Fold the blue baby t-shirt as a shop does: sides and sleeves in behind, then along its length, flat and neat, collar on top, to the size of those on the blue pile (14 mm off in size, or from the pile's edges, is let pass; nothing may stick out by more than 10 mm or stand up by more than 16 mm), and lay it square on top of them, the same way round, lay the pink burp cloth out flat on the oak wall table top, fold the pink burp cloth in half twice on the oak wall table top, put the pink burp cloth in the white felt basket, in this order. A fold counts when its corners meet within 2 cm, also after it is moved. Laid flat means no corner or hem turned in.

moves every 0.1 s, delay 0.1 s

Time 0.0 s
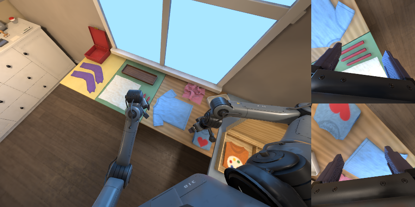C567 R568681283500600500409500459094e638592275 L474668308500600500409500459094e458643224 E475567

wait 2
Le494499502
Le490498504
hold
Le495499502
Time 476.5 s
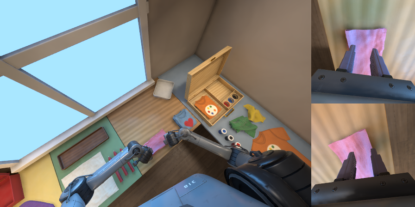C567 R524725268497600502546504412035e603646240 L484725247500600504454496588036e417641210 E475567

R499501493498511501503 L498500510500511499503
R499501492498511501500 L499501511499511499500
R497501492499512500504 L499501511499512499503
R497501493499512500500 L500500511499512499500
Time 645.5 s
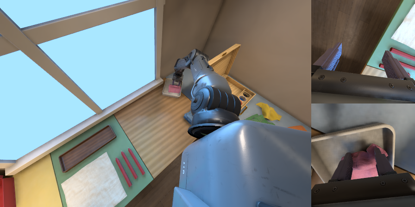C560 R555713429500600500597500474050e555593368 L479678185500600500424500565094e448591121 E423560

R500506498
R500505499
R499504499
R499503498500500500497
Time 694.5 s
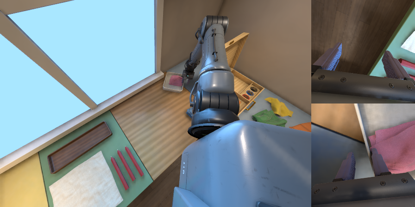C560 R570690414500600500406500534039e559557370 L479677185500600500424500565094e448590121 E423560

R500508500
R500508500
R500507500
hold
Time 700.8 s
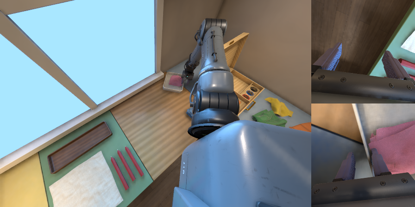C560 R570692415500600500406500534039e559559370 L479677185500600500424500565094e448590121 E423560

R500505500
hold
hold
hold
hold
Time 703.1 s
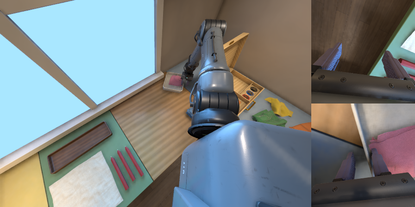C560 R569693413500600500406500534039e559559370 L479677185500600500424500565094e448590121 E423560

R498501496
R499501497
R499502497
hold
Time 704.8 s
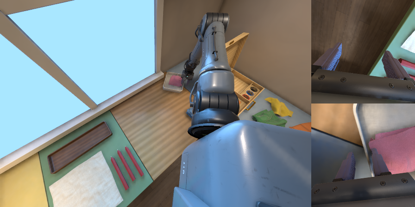C560 R568687412500600500406500534039e558553369 L479677185500600500424500565094e448590121 E423560

R498492502
R498494503
R499495502
hold
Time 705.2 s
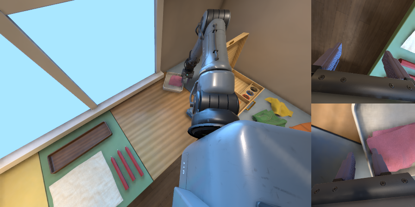C560 R567684413500600500406500534039e558550369 L479677185500600500424500565094e448590121 E423560

hold
hold
hold
R498499498
R497498495502500500500
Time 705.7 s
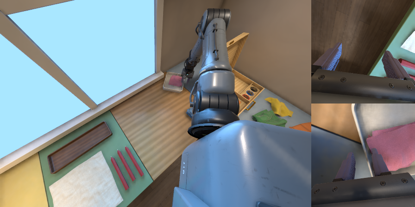C560 R567683413500600500406500534039e557550369 L479677185500600500424500565094e448590121 E423560

R496498493503500499500
R495497492503500499500
R494497491504500499500
R493498489505500499500
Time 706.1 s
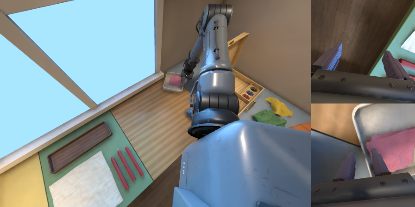C560 R565682409501600506406500534039e556545368 L479677185500600500424500565094e448590121 E423560

R493499488505500499500
R493500488504500499500
R494500489504500498500
R494500489505500498500
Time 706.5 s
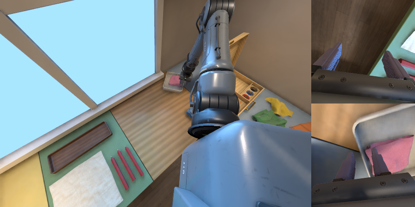C560 R562682404504599513406499534039e555542367 L479677185500600500424500565094e448590121 E423560

R494500489504500499500
R495500490504500499500
R497500492503500499500
R498500494502500500500
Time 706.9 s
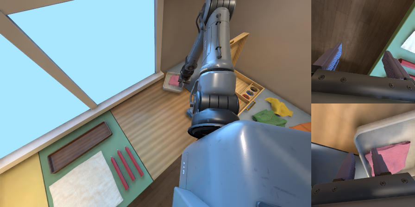C560 R560682400505598518406499534039e555541367 L479677185500600500424500565094e448590121 E423560

R498500497
hold
R500500500
hold
hold
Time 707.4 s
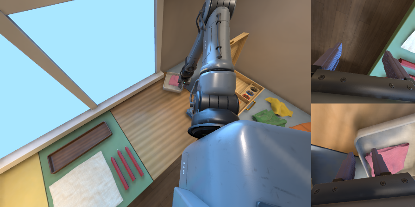C560 R559682399505598519406498534039e555540366 L479677185500600500424500565094e448590121 E423560

R500500501500504500500
R499500502500508501496
R498500502499510501500
R499500502499511501493
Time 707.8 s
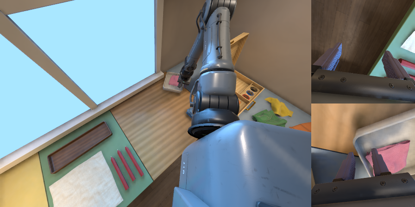C560 R559682399506598518410498543039e555540366 L479677185500600500424500565094e448590121 E423560

R499500502499512502500
R498500502499512502497
R498500502498513502500
R499500503498513502497
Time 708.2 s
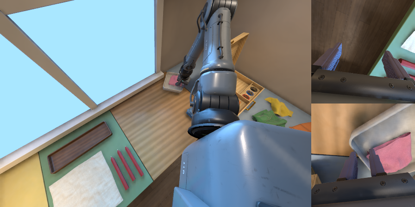C560 R558682400507599516418496557029e556541366 L479677185500600500424500565094e448590121 E423560

R499500503499513502500
R499500502499514502497
R499500502498515501500
R498500502498515502496
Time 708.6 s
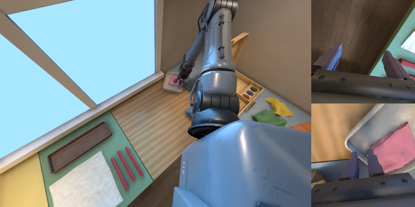C560 R558682401507599511434496575023e557542367 L479677185500600500424500565094e448590121 E423560

R497500502499515502500
R499500502499515502496
R498500502498515502500
R498500502498516502497
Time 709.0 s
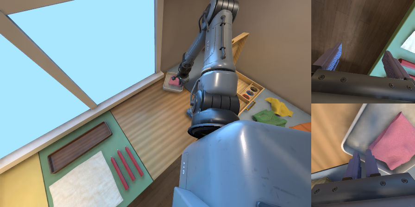C560 R557682402506599508451496587015e558542367 L479677185500600500424500565094e448590121 E423560

R499500503499516502500
R499500502499516502497
R499500502498516502500
R498500502498516502500
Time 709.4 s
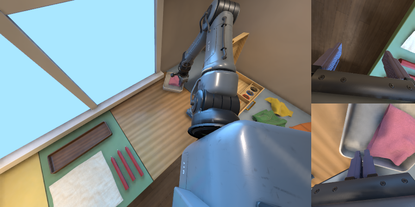C560 R557682403504600504478497597008e560544367 L479677185500600500424500565094e448590121 E423560

R498500502499516502500
R498500502499516502492
R499500502498516503500
R499501501498515502500
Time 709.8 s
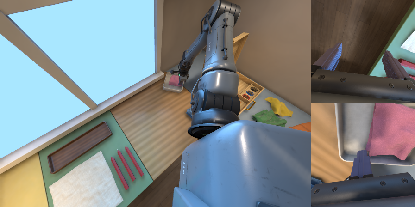C560 R556682404502600501499499600000e561545367 L479677185500600500424500565094e448590121 E423560

R499502502499512501500
R498503502500509501500
R499506502500507500500
R499509502500506500500
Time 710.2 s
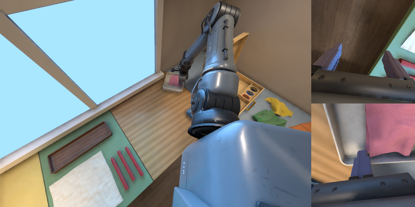C560 R555684405500600500518500598000e562547367 L479677185500600500424500565094e448590121 E423560

R499510501500506500500
R500510501500506500500
R500509500
R500508500501501500500
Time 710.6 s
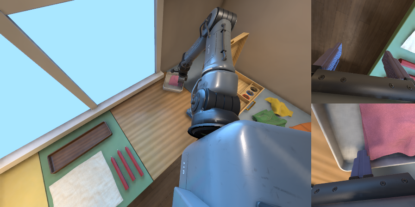C560 R555688405500600499526501597000e562550368 L479677185500600500424500565094e448590121 E423560

R500507500
R500508500
R500507500
R500506500
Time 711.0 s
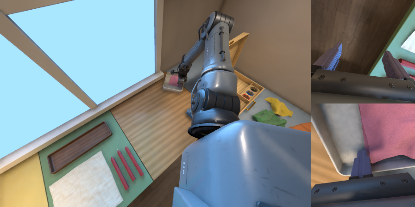C560 R555691405500600500526500597000e562554369 L479677185500600500424500565094e448590121 E423560

R500506500
R500506500
R500504500
hold
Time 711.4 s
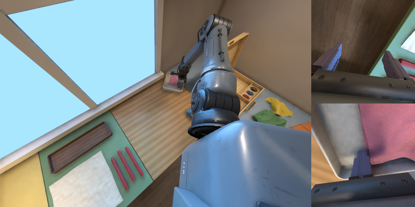C560 R555693405500600500526500597000e562556369 L479677185500600500424500565094e448590121 E423560

hold
hold
hold
hold
hold
R500501500
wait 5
R501501500
R502501500
hold
R503502500
R504501500
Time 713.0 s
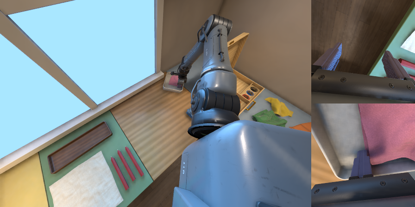C560 R555693405500600500526500597000e562556369 L479677185500600500424500565094e448590121 E423560

R505501500
R505502500
R505501499
R505501499
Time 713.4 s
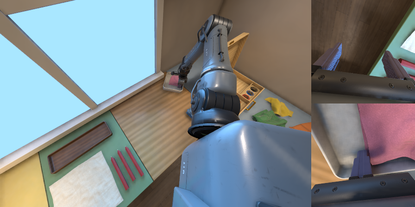C560 R556693405499600500526500597000e562556369 L479677185500600500424500565094e448590121 E423560

R504501499
R503501499
R503502499
hold
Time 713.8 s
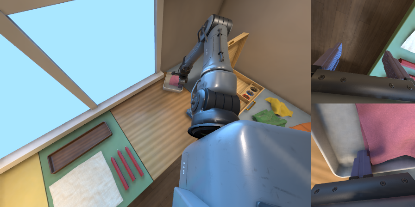C560 R557693405499600500526500597000e562556369 L479677185500600500424500565094e448590121 E423560

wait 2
R502501499
R502500499
R501499499
R500498499
R499496498
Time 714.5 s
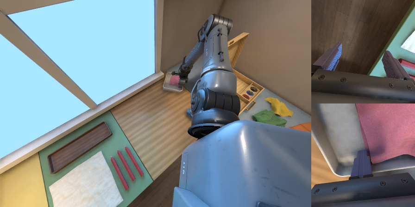C560 R558693405500600500526500597000e562555369 L479677185500600500424500565094e448590121 E423560

R499494498
R498493498
R498491498
R498489498
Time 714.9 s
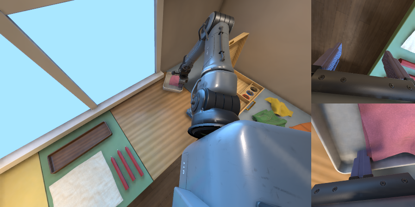C560 R557690404500600500526500597000e562552368 L479677185500600500424500565094e448590121 E423560

R498488499
R497488500
R497488501499501500524
R498489502
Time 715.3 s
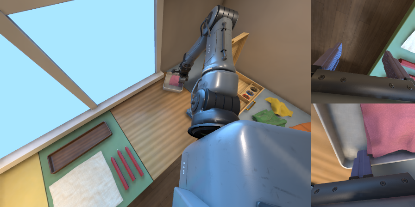C560 R556686404500600500526500597000e562548367 L479677185500600500424500565094e448590121 E423560

R498490503500500500540
R498492502500500500540
R498493502500500500540
R498494503500500500534
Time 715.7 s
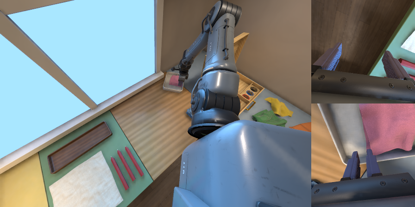C560 R555681405500600500526500596033e562544366 L479677185500600500424500565094e448590121 E423560

R498495503500500500530
R499496503
R499497502
hold
